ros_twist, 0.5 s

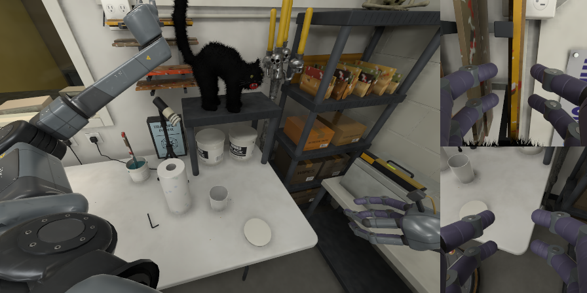R 581 -170 1033, 31 68 -66, 91 -42 0, 45, tips 22 -32 176, 22 32 176, -22 32 176, -22 -32 176. L 688 731 1493, 71 71 -1, 0 1 100, 40, tips 22 29 176, 22 -30 176, -22 -29 176, -22 30 176. Head 32 38. Camera 124 47 1510, 67 42 -62, 53 -85 0

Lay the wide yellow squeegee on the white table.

right_twist: {linear: {x: 0.000, y: 0.000, z: 0.000}, angular: {x: 0.00, y: 0.00, z: 0.00}}
right_gripper: {position: 0.045}
right_thumb: {thumb_x: 0.000, thumb_y: 0.000, thumb_z: 0.000}
right_index: {index_x: 0.000, index_y: 0.000, index_z: 0.000}
right_middle: {middle_x: 0.000, middle_y: 0.000, middle_z: 0.000}
right_ring: {ring_x: 0.000, ring_y: 0.000, ring_z: 0.000}
left_twist: {linear: {x: 0.046, y: 0.047, z: 0.001}, angular: {x: 0.00, y: 0.00, z: 0.00}}
left_gripper: {position: 0.040}
left_thumb: {thumb_x: 0.000, thumb_y: 0.000, thumb_z: 0.000}
left_index: {index_x: 0.000, index_y: 0.000, index_z: 0.000}
left_middle: {middle_x: 0.000, middle_y: 0.000, middle_z: 0.000}
left_ring: {ring_x: 0.000, ring_y: 0.000, ring_z: 0.000}
head: {pan: 0.00, tilt: 0.00}
